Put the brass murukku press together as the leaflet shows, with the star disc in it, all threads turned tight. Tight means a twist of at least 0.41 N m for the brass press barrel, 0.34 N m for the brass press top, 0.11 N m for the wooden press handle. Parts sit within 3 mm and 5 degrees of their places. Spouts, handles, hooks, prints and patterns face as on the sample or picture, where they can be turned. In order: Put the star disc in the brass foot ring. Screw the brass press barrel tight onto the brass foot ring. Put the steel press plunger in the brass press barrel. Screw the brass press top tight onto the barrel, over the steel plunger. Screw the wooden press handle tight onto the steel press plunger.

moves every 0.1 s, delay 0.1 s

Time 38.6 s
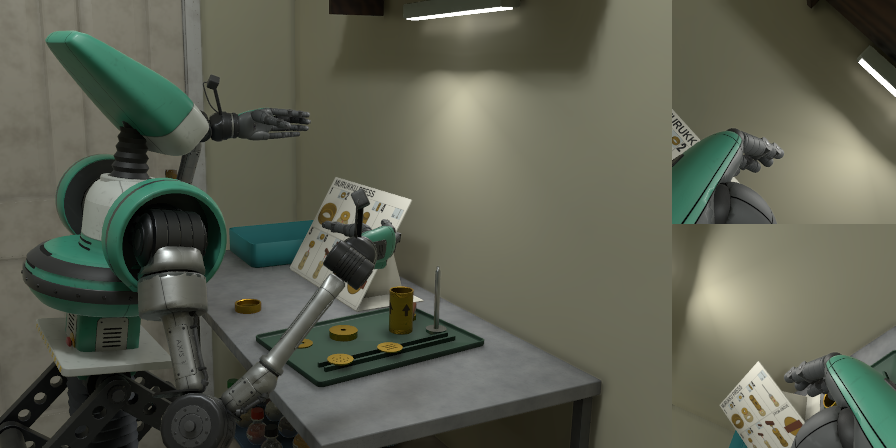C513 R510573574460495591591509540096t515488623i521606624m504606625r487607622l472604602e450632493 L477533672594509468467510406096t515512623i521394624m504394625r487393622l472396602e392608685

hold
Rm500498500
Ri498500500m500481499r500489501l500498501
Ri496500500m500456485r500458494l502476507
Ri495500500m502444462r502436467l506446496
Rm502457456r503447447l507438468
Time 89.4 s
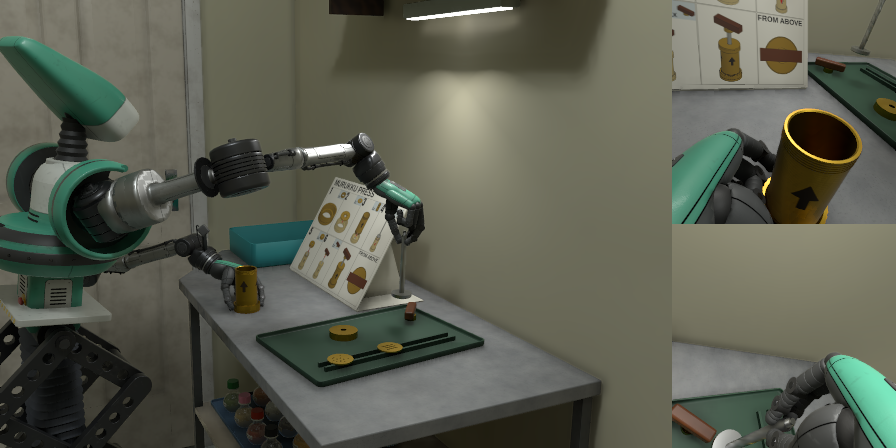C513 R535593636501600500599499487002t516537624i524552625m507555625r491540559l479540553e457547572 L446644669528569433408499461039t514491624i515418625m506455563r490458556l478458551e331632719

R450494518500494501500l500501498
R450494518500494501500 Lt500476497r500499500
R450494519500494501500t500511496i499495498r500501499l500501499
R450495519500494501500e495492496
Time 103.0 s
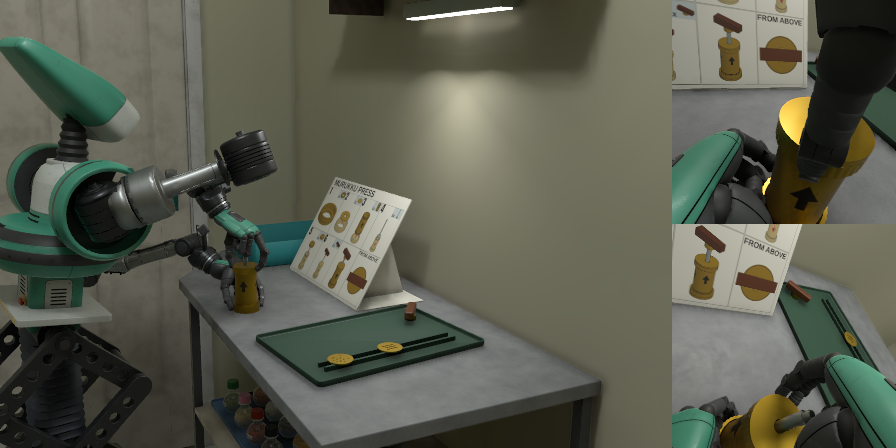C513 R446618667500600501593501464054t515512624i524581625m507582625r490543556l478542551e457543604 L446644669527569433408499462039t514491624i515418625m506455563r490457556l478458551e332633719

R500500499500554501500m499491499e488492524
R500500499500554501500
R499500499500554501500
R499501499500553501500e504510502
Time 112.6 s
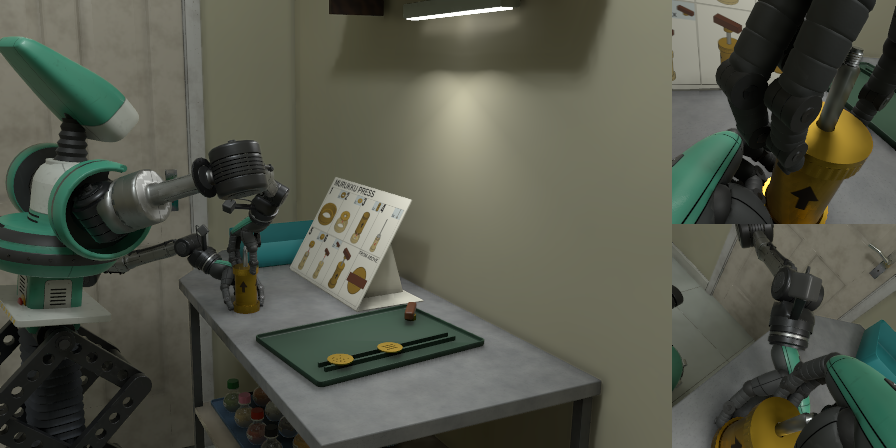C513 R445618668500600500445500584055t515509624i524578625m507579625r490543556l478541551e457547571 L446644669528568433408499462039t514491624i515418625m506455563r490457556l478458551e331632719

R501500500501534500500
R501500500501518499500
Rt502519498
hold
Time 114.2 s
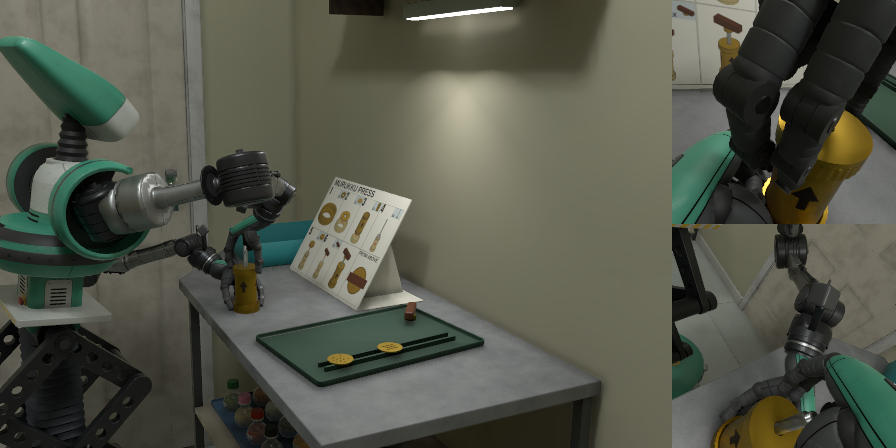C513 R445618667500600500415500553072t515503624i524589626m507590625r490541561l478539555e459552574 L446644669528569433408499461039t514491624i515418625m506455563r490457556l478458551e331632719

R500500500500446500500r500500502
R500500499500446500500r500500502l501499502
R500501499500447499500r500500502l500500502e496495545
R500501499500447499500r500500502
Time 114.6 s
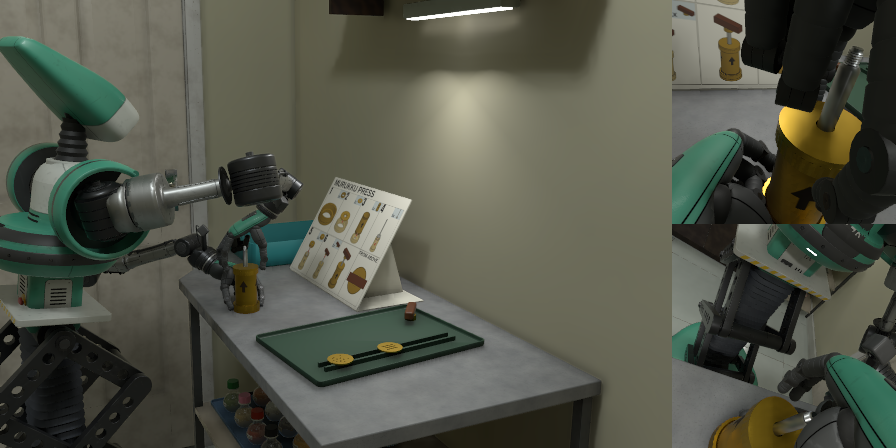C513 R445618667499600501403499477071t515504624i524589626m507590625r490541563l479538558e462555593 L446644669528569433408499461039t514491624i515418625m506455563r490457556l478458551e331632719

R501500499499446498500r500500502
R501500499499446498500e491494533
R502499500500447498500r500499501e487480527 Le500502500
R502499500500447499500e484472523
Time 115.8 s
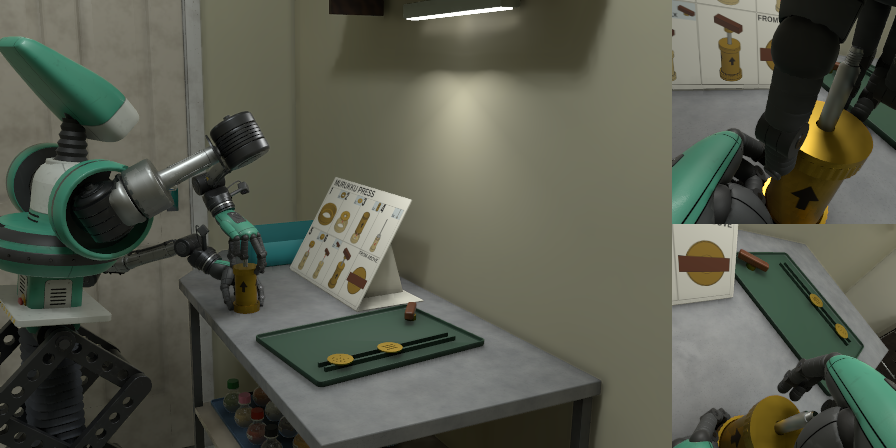C513 R446618667499600501586501449071t515504624i524589626m507590625r490540566l478539559e453538609 L446644669528568433408500461039t514491624i515418625m506455563r490457556l478458551e331633719

R500499500500447499500
R500500501500447500500
R500500501500447500500 Lt500476497
R500500500500447500500
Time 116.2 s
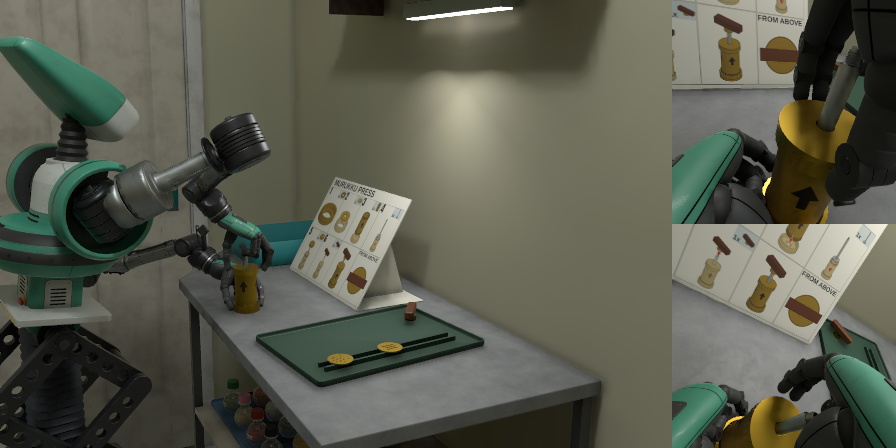C513 R446618668499600500597501525071t515504624i524589626m507590625r490540566l478539559e455537592 L446644669528568433408500461039t514491624i515418625m506455563r490457556l478458551e331633719

R500500500500447500500
R500499500501449500500t500504500i500498500m500497500
R500499500501458500500t500506500i500496500m500495500
R501500500501470500500t500506500i500496500e498518475
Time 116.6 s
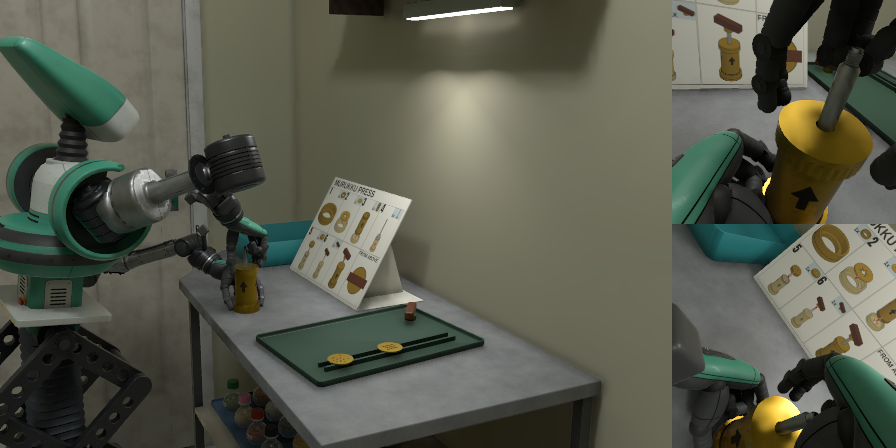C513 R445618668500600500553500585068t515505624i524589626m507589625r490540566l478539559e456545570 L446644669528569433408499461039t514491624i515418625m506455563r490457556l478458551e331633719

R501500501501483500500t500505500i500496500m500495500
R501500501501492501500t499500500i500496500m500495500
R501500500500497501500t499500500i500495500m500495500
Ri500495500m500495500
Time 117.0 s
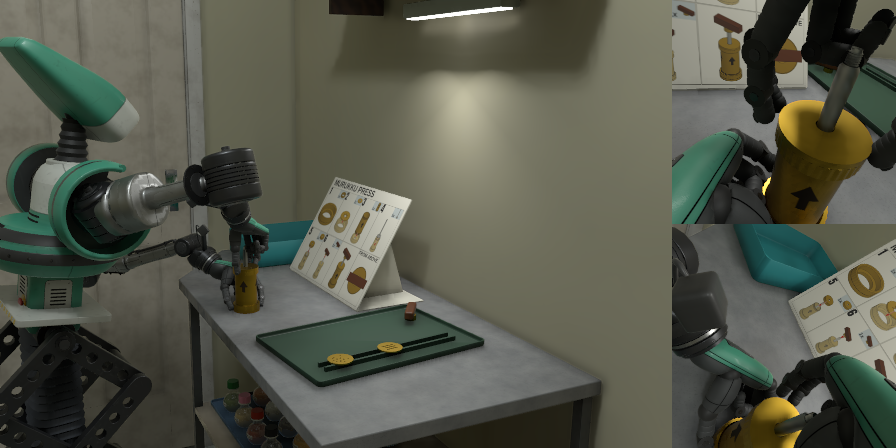C513 R445618668500600501532499595060t516508624i524583626m507582625r490540566l478539559e455550563 L446644669528569433408499461039t514491624i515418625m506455563r490457556l478458551e331633719

R501500500500500500500i500495500m500495500
Ri500495500m499500500
R500500500500502500500t499506500i500499500m500498499
R500501499499511500500t500513500i500497500m500495499r500501498l501501498
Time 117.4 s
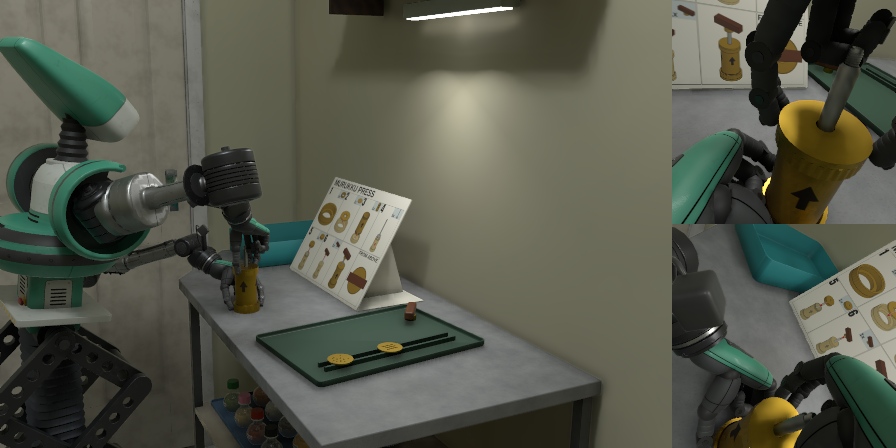C513 R445618668500600501532499595058t516507624i524579626m506580626r490540566l478539559e455550563 L446644669528568433408499461039t514491624i515418625m506455563r490457556l478458551e331633719

R500502499499523500500t500519499i499494499m500492498r500500497
R501502500500537500500t501519498i499492499m499491498l501501497
R501502500500547500500t501519498i499490499m499489498r500500497e506484541
R501502499500551500500r500500497l500500498
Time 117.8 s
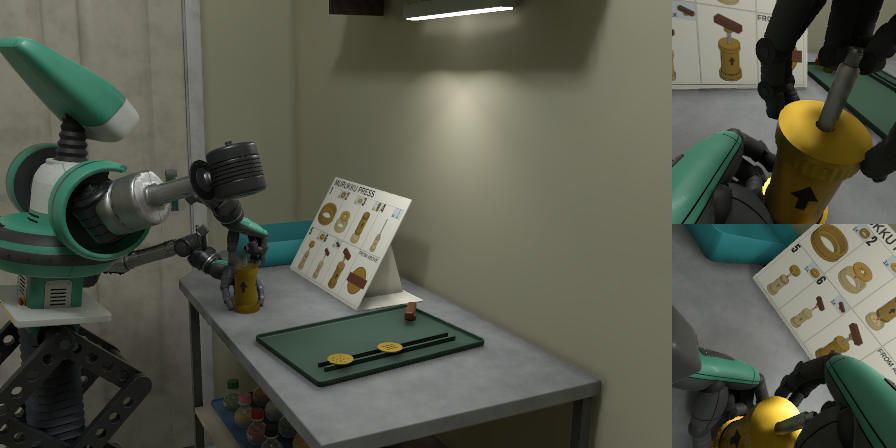C513 R445618668499600500567500575055t515510624i524579625m506580625r490540563l479540557e456548569 L446644669528569433408499461039t514491624i515418625m506455563r490457556l478458551e331633719

R501502499500552500500l500500498
R501502499499552500500m500490498r500500497l500500498e499489557
R500502499499553500500
R500502498499553500500t504519498i498492499r500501497l500501498
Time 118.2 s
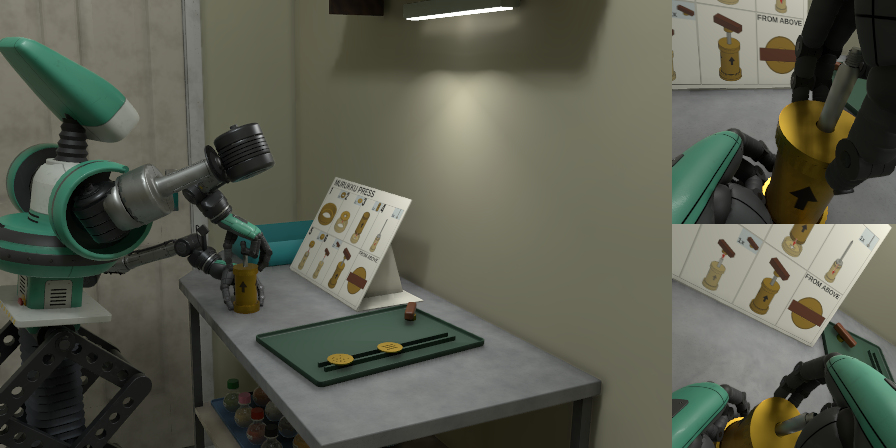C513 R446618668499600501600501509054t513510624i524578626m507580625r490540560l479540554e457542590 L446644669527568432408499462039t514491624i516418625m506455563r490457556l478458551e332633719

R500502498499552500500e494502542
R499502498499552501500t510519498r500501498l500501498e489494537
R498502498499553501500e487491532
R498502499500554501500t515518499m499487498r499501499l500501499e488495528
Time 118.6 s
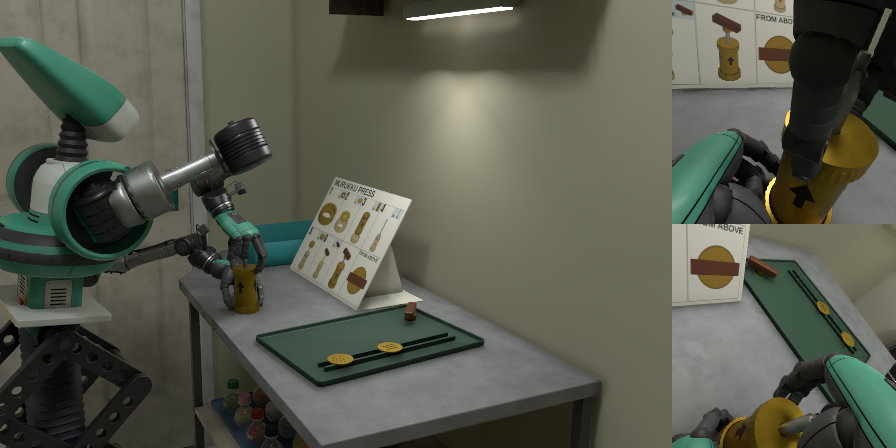C513 R446619667500600501579501438053t508511624i525578626m507582625r490541557l478541552e455541607 L445643669527568432407499462038t512491624i516419626m506455563r490457556l478458551e332632719

R498503501500554501500 Lt504476497i501518497
R497504501500553501500t507513499i498493499m498484497r499501499l500501499
R497505501501553502500t502510499m498485497r500501499 Lt506476497i501512498
R497506502501553502500t495509498i499496499m498488498e505510498 Li501508499
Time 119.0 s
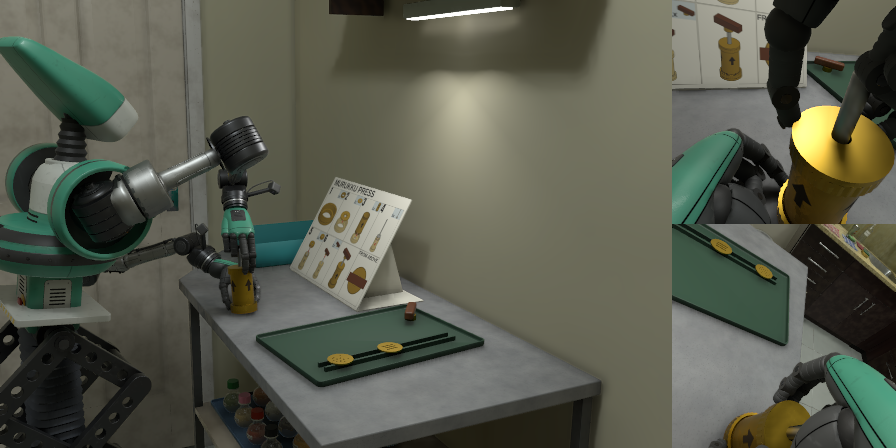C513 R446618666502600500514499401044t521519624i524575625m508582625r489542556l478542551e452541615 L445643669527569432407499462032t511490624i516430624m506455563r490457556l478458551e331632719

R498507503502550502500 Lt506477498i501508498
R498508504502533502500r500501500 Lt506485499i500499500l500501500
Ri498496500 Lt507477498i500506499m500500501r500500501l501501501
Lt507476497i500506498
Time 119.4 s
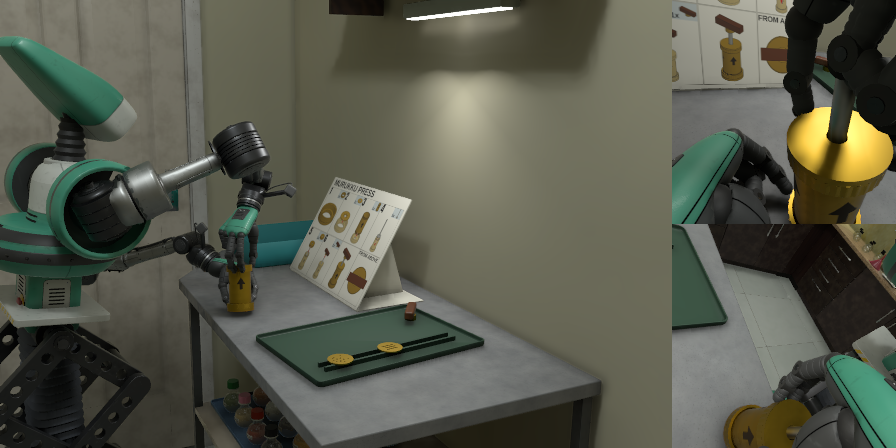C513 R445617666502600498460499408046t519519624i525575624m508584624r489543555l478542550e454543614 L444643670526569432407499463025t509487623i517437623m506455563r490457556l478458551e331632720

Lt507474497i500509498
Lt508472496i501507498
R501507504 Lt508472495i501507498
R503501500500500500500 L503501500500500500500t508470494i501509497m500500499r500500499
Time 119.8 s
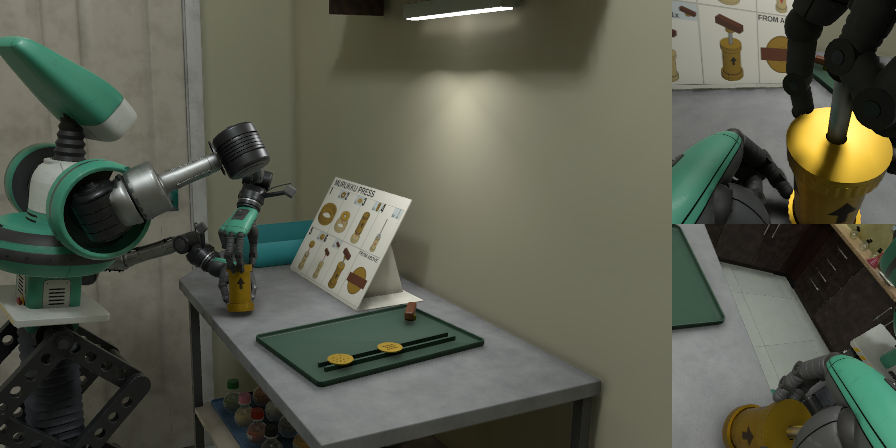C513 R445617666502600497460498408046t520519624i525576625m508584624r489543555l478542550e454544614 L444643670526569432407498463021t508485624i517442622m506455564r490457557l479459552e331631720

Ll500500499
Lt507477495i501507498
Lt507485497i501505499
Lt506492499i500500501m500500501l500500501
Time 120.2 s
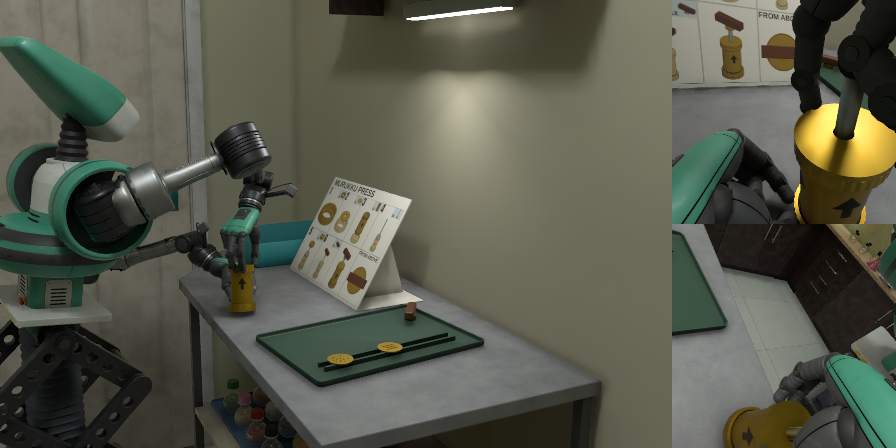C513 R446617665503600496460497408046t520519624i524576625m507583625r489543555l478542551e454543615 L444643671525569432407497463000t510467621i517448621m506455563r490457556l478459551e331631721

R500502502503501502500t496507499i499497500m500492499 L502499497t506496500i499497501r500500501
R500502500505500504500t499502500i500499500m500498500 Lt505508503i498486504m500500502r500501502l501501502
R500502498506500505500t499499500i500501500m500501500 L502499498t505526504i498469505m500501507r500502506l501502505
R500502497t499498500i500501500m500501500 L501500498t504534503i498463503m500501509r500502508l501503505
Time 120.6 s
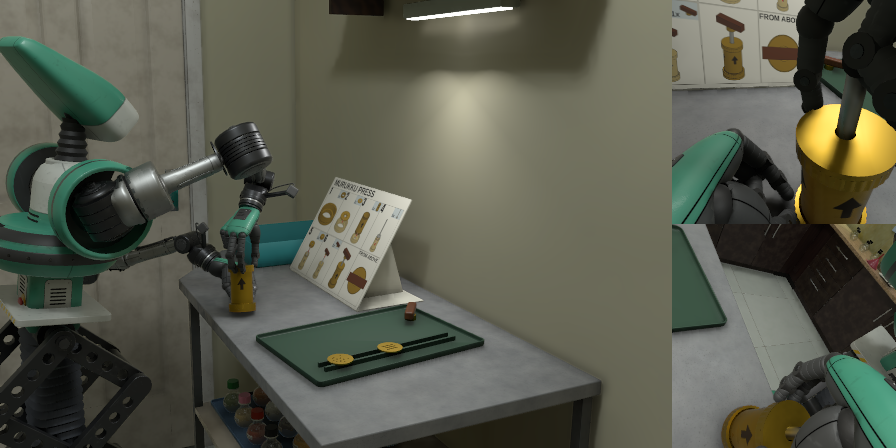C513 R446617665501600498460499408047t522518624i525577625m507584625r489543556l478542551e454543613 L444643671525569433407498463003t510466622i516440624m506456564r490458558l479459552e331631721

R499503496t498498500i500502500m500502500 L500500498t506535501l500501506
R498503496t498497500i499502500m500502500 Lt505527498m500500505r500501504
R497502495t497491500i499508500m499506500r500499502l500499501 Lt502510498l500500502
R497502496t496488500i499511500m499510500r500498506l501497503 Lt500499500l500500501
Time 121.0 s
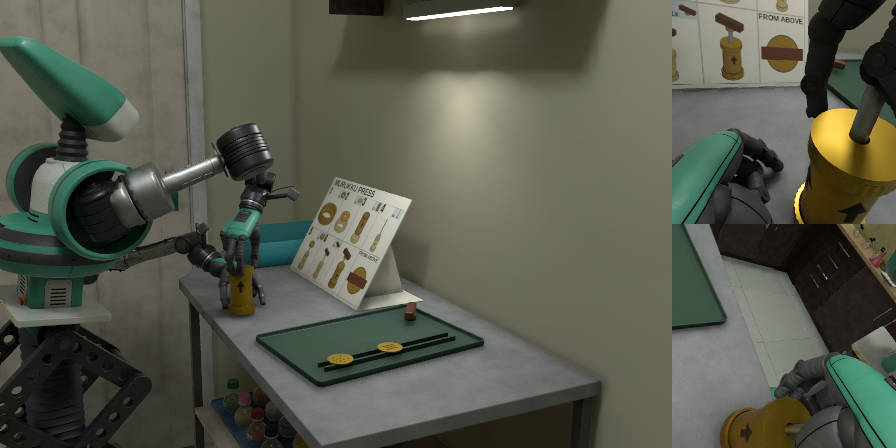C513 R446618663499600501460500408054t521515624i525581625m508587625r489543556l478542551e455544610 L444643671526569432407498463057t516504624i514407626m506457573r490460565l479461559e331631721

R496502496t496490500i498511500m498510500r500499504l500498504
R496501496t497495500i498507500m499507500r500498506l501498506 Lt499496501
R496501496t498498500i499502500m499500500r500499505
R497501498t498499500i500498500m500495500l501500504
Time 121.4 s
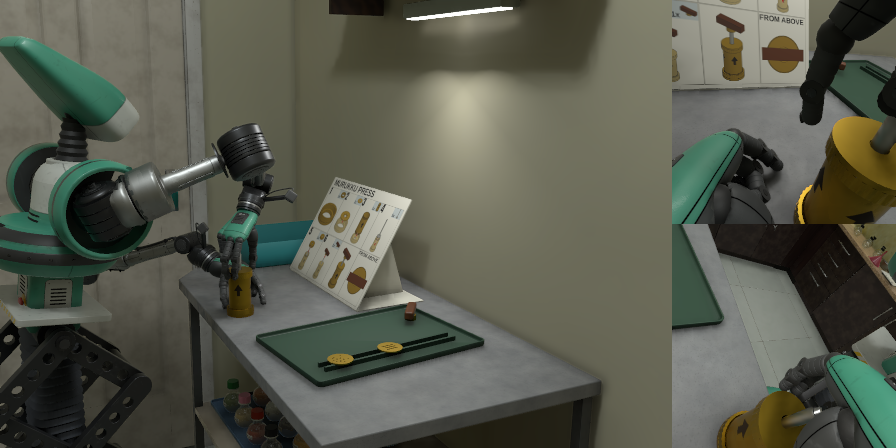C513 R444619661499600501460501408076t517505624i523593625m506598625r490541562l478539556e456543608 L444643671526569432407498463054t515501624i514407626m506457574r490460566l478461559e331631721

R498501499i501496500m500493500l501500502
Rm501494500r500500502l501500502
hold
R499500500m500498500l500500501
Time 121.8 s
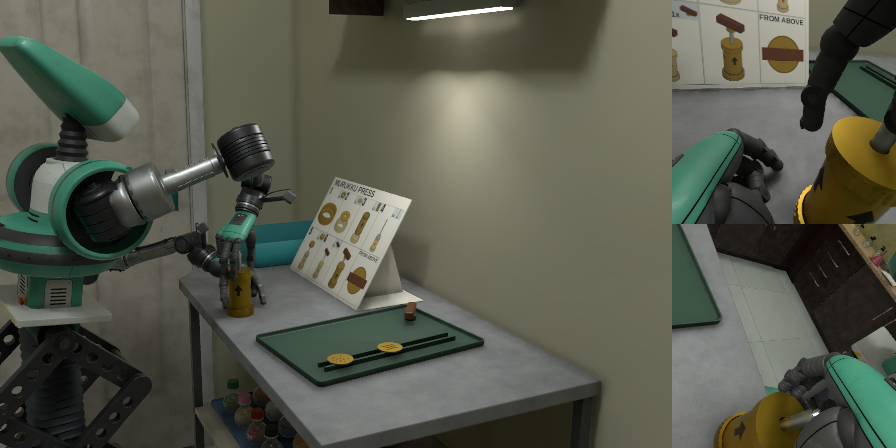C513 R444619660498600501460501408072t515504624i524590625m506591625r490541566l479539559e456543607 L444643671526569432407498463053t515500624i514407626m506457574r490460566l478461559e331631721

hold
hold
R499500500 L497499497
R497500500 L495498493500499499500
R496500499 L493498489
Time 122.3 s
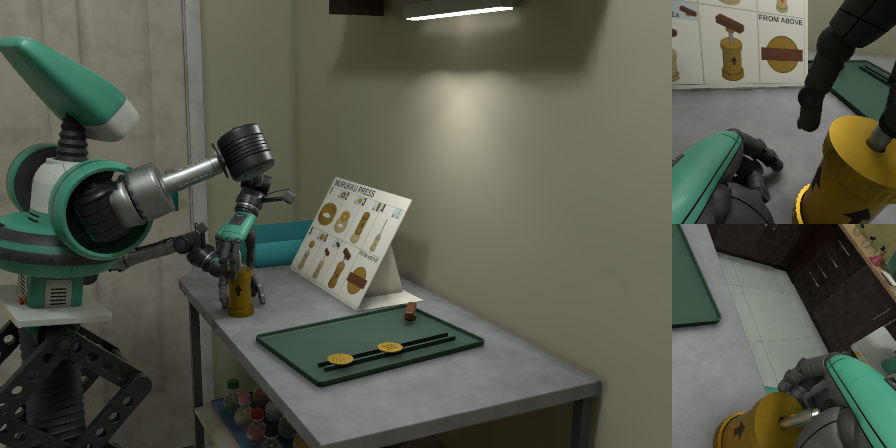C513 R443619660498600501460501408071t515504624i524590625m506590625r490541566l478539560e456544607 L444643670526569432407499463053t515500625i514407626m506457574r490460566l478461559e330631720

R497499499 L493499485500499499500
L496500485500499499500
R499500500 L500501486t500498500i500501500
L503501489t500496500i500504500
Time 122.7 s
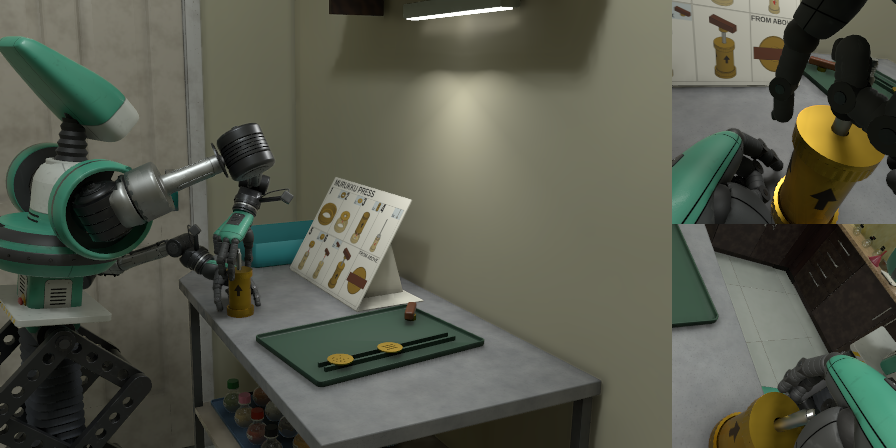C513 R442619660498600501460501408071t515504624i524590625m506590625r490541566l478539560e456543607 L442643664528568433408500461053t515500625i514407626m506457574r490460566l478461559e329634717

R500500500 L503502492t500496500
L502501496t500496500i500504500
Lt500496500i500504500
Lt500496500
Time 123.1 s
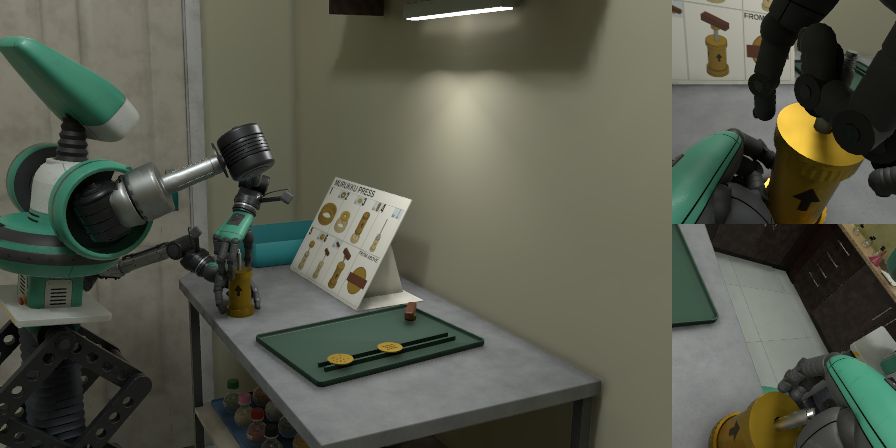C513 R442619660498600501460501408071t515504624i524590625m506590625r490541566l478539560e456543607 L443643662528568433408500461047t515496625i515411626m506457574r490460566l478461559e330635715

Rt500504500i500496500m500497500 Lt500496500i500504500
Rt500506500i500494500m500495500 Lt500496500i500504500
Rt500506500i500494500m500495500 Lt500496500
Rt500506500i500494500m500495500 Lt500501500i500499500
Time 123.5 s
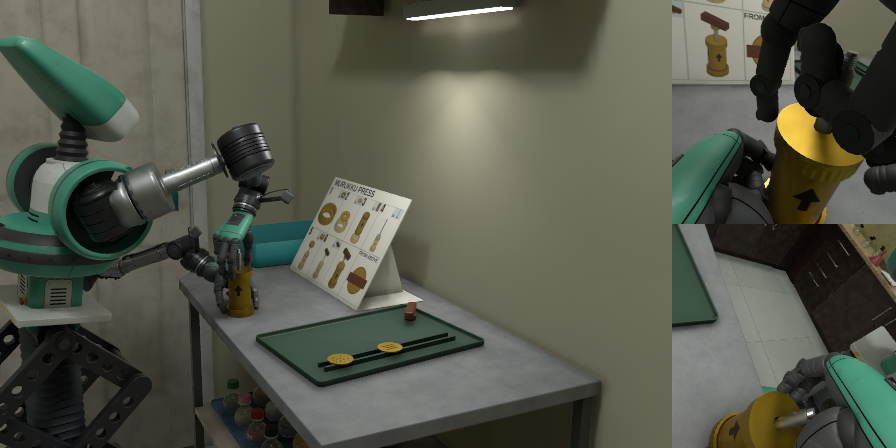C513 R442619660498600501460501408063t515508624i524585625m506587625r490541566l478539560e456543607 L443643662528568433408500461041t515492624i515416626m506457574r490460566l478461559e330635715

Rt500505500i500495500m500495500 Lt500493500i501507500m500500499r500500499l501500499
Rt500500501i500499500m500495500 Lt501483499i502516499m500500497r500500497l501500497
Rt500499500m500495500 Lt501476498i502524497
Rt500504500i500498500m500499500 Lm500500497r500500497
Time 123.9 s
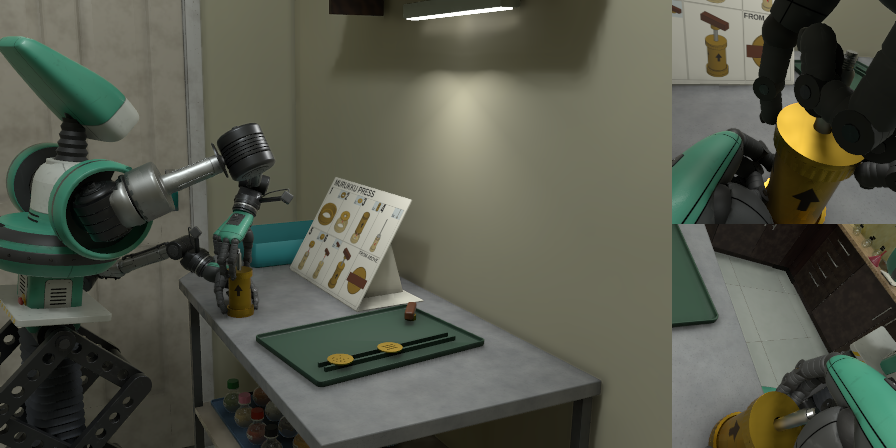C513 R442619660498600501460501408058t515510625i524583625m506582625r490541566l478539560e456543607 L443643661528568433408500461039t515491625i515417626m506457572r490460564l479461558e330635715

Rt501514499i499493500m500496499r500500498l501501498 Lt502476497i502524496m500500497r500500497l501500497
Rt501523497i499489499m500492498r500500497l501500497 L500500499m500500497
Rt502525496i499488499m500490498 Lm500500497r500500497
Ri499486499m500489498r500500497l501500497 Lm500500497r500500497l500500498
Rt502524496m500488498r500500497
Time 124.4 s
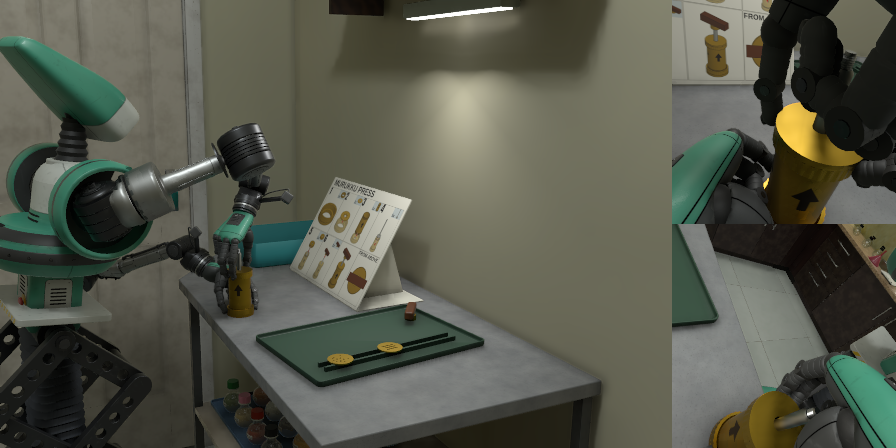C513 R442619660498600501460501408054t515512624i524582625m506581625r490541564l479539557e456543607 L443643661528568433408500461038t515490625i514417625m506457568r491460560l480461554e330635715

Rl501500498 Lm500500497r499499498l500499498
Rr500500497l500500498
hold
Rr500501497l500500498 Lm500499498r500499499l500499499
R500500500t502529494i499484498m500487497r500501497l500501498
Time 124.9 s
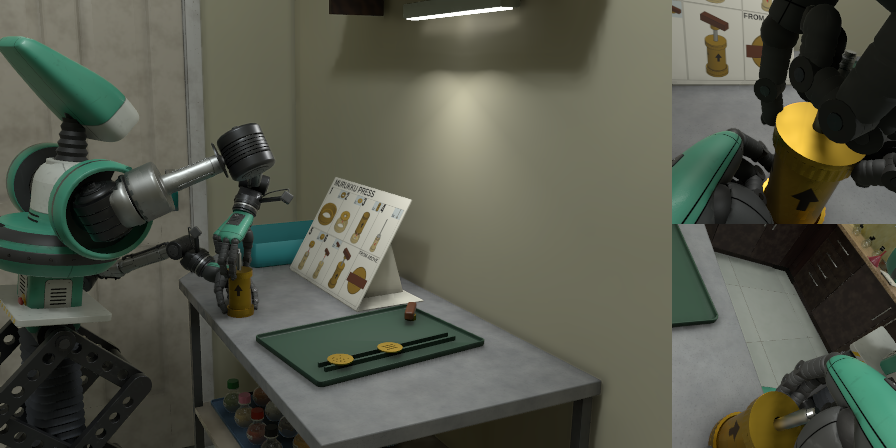C513 R442619660498600501460500408054t515512624i524582626m506580625r490540560l479539554e456543607 L443643661528568433408500461038t515490625i514417625m506456564r490460558l479460552e330635715

R500503500501501500500t504538490i498480496m500482495
R500506500501504500500t504539489i498479496r500501498 Lr500499499l500499499
R500507500500515500500t504540489i498478496m499480495l500501499
R500508500500527501500m499481495r500501499
R500507500500533501500r500501499l500501499 Lr499498499
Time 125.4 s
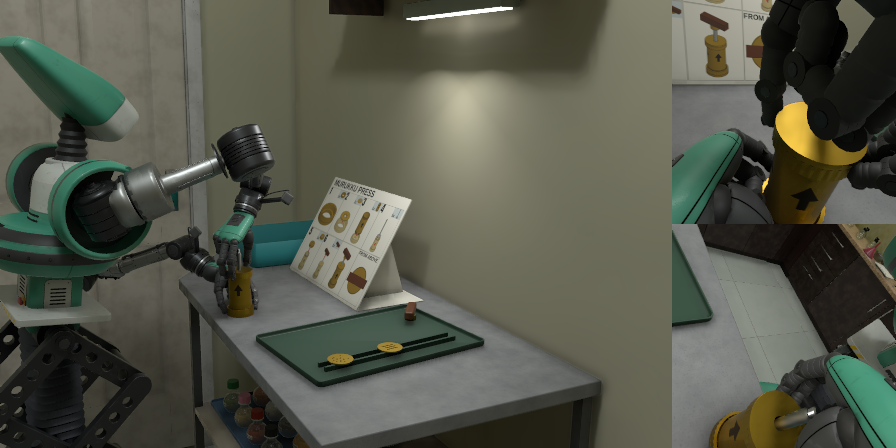C513 R442620660499600502452501412053t513513624i525581625m506580625r490542557l478540552e456544607 L443643661528568433408500461038t514490625i514417625m506455563r490458556l478459551e330635715

R499507501500532501500t511539489e504503485
R499506501500522501500
Rt518538490i494478496m499480495
Rt520538490 Lt507476497
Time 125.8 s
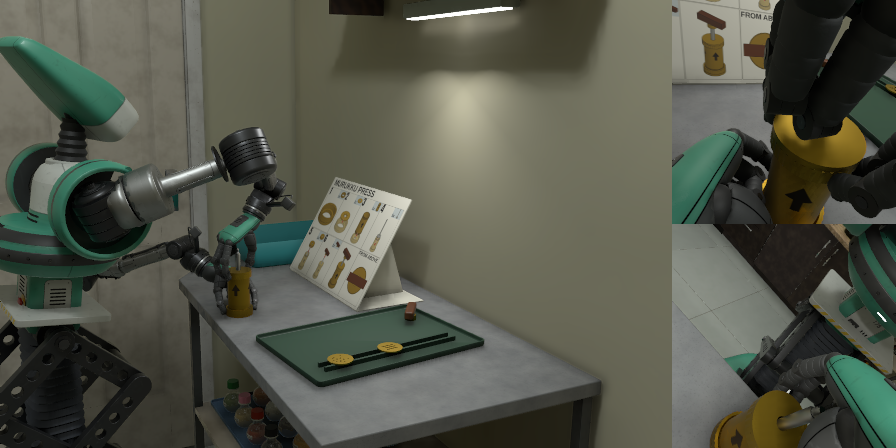C513 R442620660498600502422500437050t504515623i528581625m506580625r490543556l478541551e458545601 L442643661527568432407499462039t512490624i515418626m506455563r490457556l478458551e331635715

Rt521538489 L501500502500498499500
Rt522539489
hold
R501506501499502500500t521539489i494477496 Lt506482499i501517498
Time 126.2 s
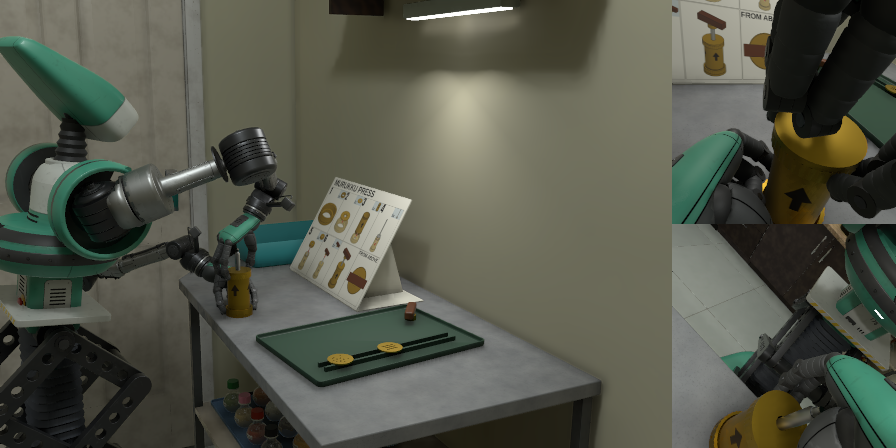C513 R442620660498600502422500438051t507514623i527581625m506580625r490543556l478541551e458545601 L442643661527568432407500462039t512491624i516418626m506455563r490457556l478458551e330635715

R501506501499499500500 Lt502494500i500506500
R501505500500496500500t515531493i496482497m499485496 Lt500501500i499500500
R501504500500495500500t504511499i499494499m500495499 Li499499500
R501502499499496501500t495500499i501500500m501501500 Lt501501500i500498500
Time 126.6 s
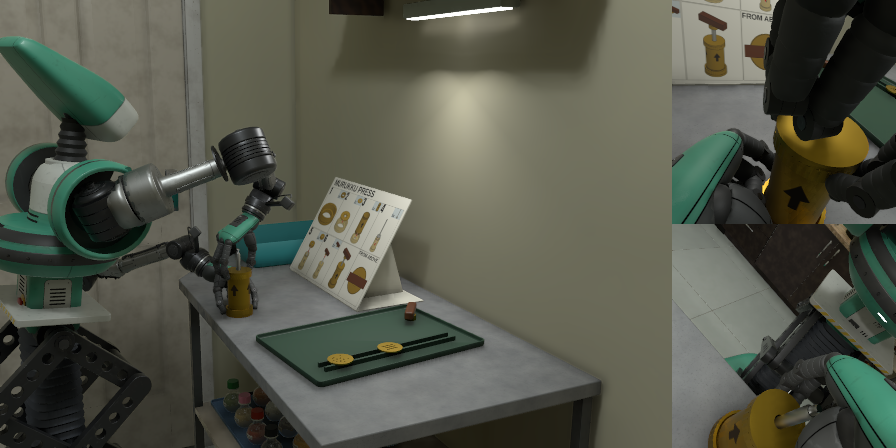C513 R441620661499600502425501434052t514513624i525582625m505579625r490543556l478541551e458545602 L442643661528568433408500462041t511492624i516417626m506455563r490457556l478458551e330635715

R501501499499498501500t493499499i501500500m501503500 L500501498t501502500i500498500
R501500499500498500500t494499499i501501500m501503500 L499501497t504496500i500502499m500501511r500503510l501503509
R500494499500496500500t497499500i501501500m501503500 Lt504487500i500512499m500501509r500503508l501502507
R500487499500493500500t500494500i500505500m500506500r500499501l500499501 Lt504478498i501521497m500500505r500501504l501501504
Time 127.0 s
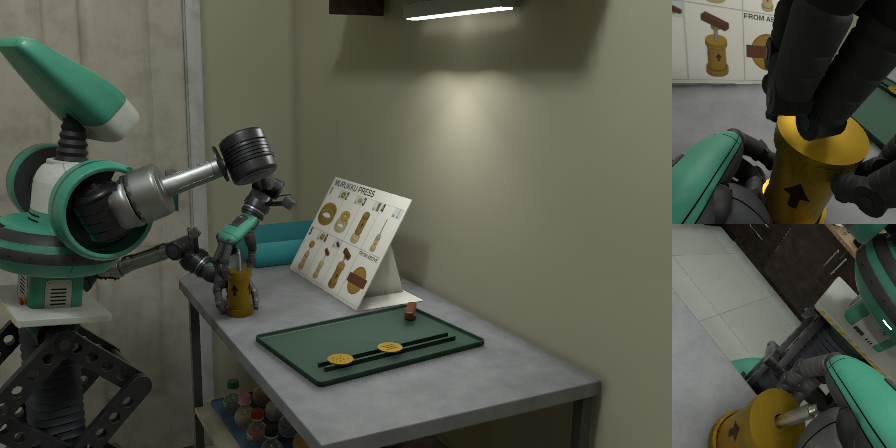C513 R442620661498600502428500431056t509511623i526584625m506582625r490543556l478541551e458545603 L443643661529568433408500461043t512493624i516415626m506456565r490458557l478459552e330635714

R500476500500488500500t504489500i499509500m500510500r500497503 Lt503476497i502524497m500500497r500500497l501499498
R500466500500482500500t507503501i497495500m500497500r500498510l501498509 Lt502475497i502525497m500500497r500500497
R505460499499475499500t505513501i497487500m500488500 Lm500500497r500500497l500500498
R512461498499470499500t503513501i498487500m500488500e489480506 Li502525496m500500497r500499497l500500498
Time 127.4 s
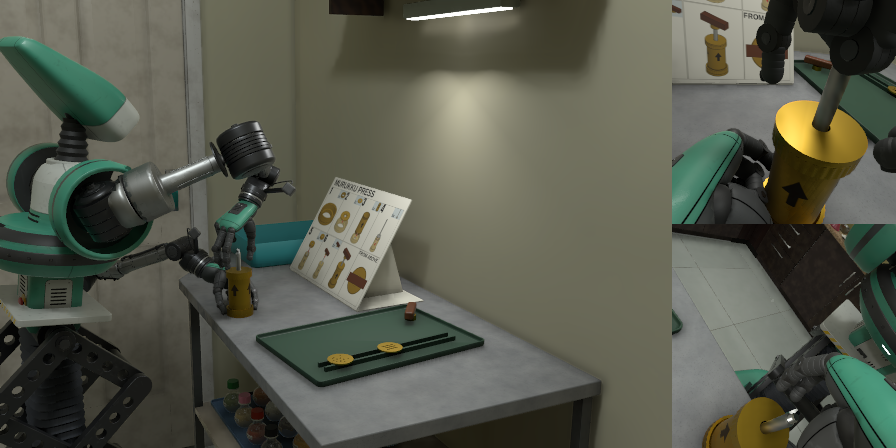C513 R442611660498600502441500419070t512504624i526590625m506589625r490540560l478540553e456541603 L442644661529568433408500461038t514490624i515417625m506457568r490459560l479460555e330635714

R527477497499468499500t501510500i499495500m500490500e490483506 Lm500500497l500500498
R541497495499469499500t500502500i500495500e495492502
R550510493500470500500t500502500i500496500e502503498 Lm500499498r500499498l500499498
R553514493500470500500i500499500
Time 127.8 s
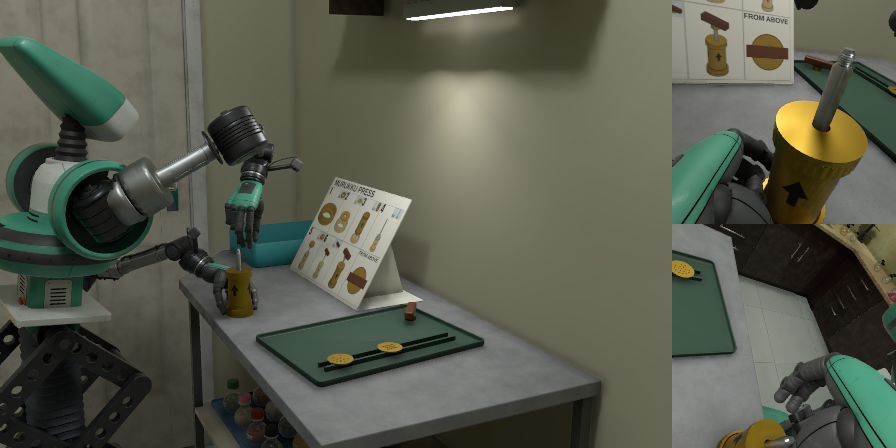C513 R453601659499600500483500402042t515519624i524576625m506574625r490540566l479539560e453535605 L442643661529568433408500461038t513490624i515416625m506457565r490459558l478460553e330635714

R553515493500471499500t501514497i499494499m500493498r500500498l500500498
R552516493500471498500t500503500i500499500m500499500r499500500l500500499
R552516493500471498500t500499500m500501500r500500501l500499500
R553516493500471498500m500504501r500500501l500500501
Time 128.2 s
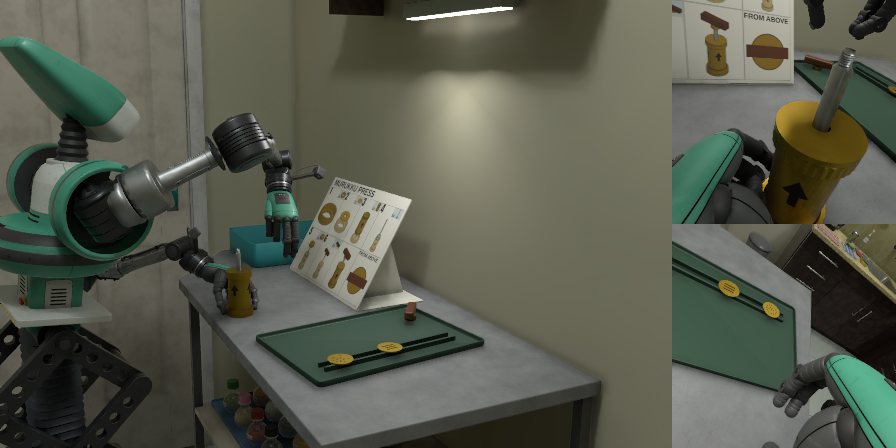C513 R475607657498600500526501403029t515526623i523571625m506569624r490540565l479539559e455539601 L442643661529568433408500461039t513490624i515417625m506455564r490458556l478459551e330635714

R553516493501471499500
R553516492501470499500i500501500
R552516492501470499500
R552516493501471499500e507516481
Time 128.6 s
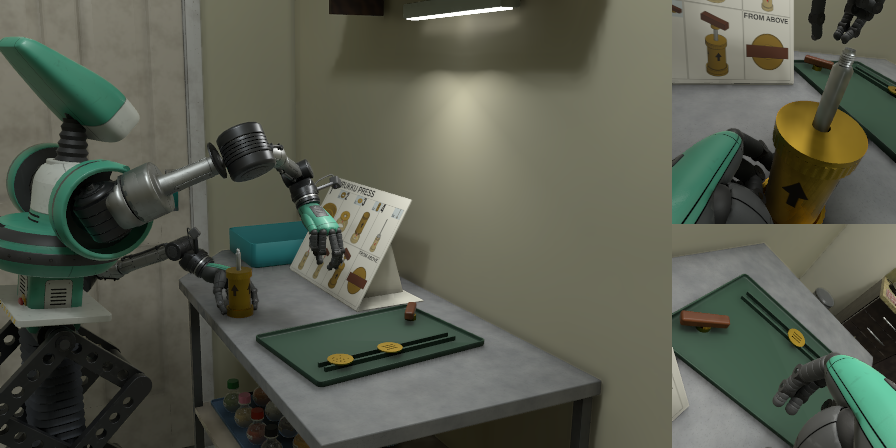C513 R497613654499600500564501423037t515520624i524573625m506573625r490540566l478539560e458542595 L442643661529568433408500461039t513490624i515417625m506455564r490458556l478459551e330635714

R552516493501471499500e509525478
R553516493501471498500e508526479 Lt501476496m500499499r500499499l500499499
R553517492501471498500e505519484
R551517493501471499500
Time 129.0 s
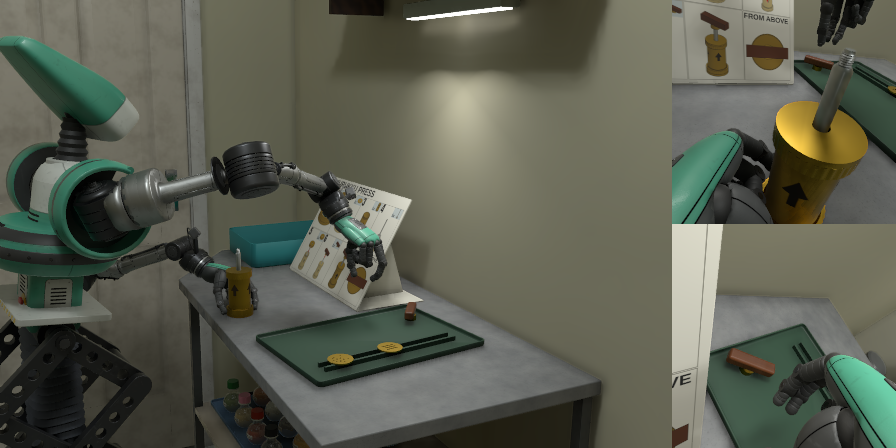C513 R520619652499600500590501456038t515520624i524573625m506573625r490540566l478539560e461551587 L442643661529568433408500461039t513490624i515417625m506455564r490458556l478459551e330635714

R546514494501474499500
R540511494502478499500
R528508496502485499500
R517506497501491499500
